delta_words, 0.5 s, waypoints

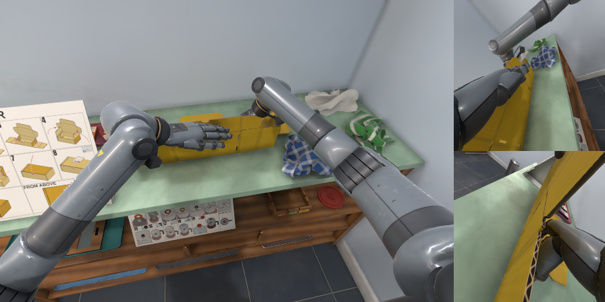R 54 555 557, 2 100 0, -100 2 -9, 96, tips 17 -13 122, 29 106 123, 6 107 125, -18 107 121. L -76 440 388, 15 98 10, -80 18 -58, 29, tips 57 -103 74, 33 -144 96, 6 -153 102, -22 -141 101. Base. Camera 1395, 0 73 68, 100 0 0

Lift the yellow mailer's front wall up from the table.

R down 7 near 1 tipright 1t500500500i500500500m500500501r500500500 L right 21 down 41 near 76 ccw 4 close 1t501500500i500499499m500500500r500495492 B500500500
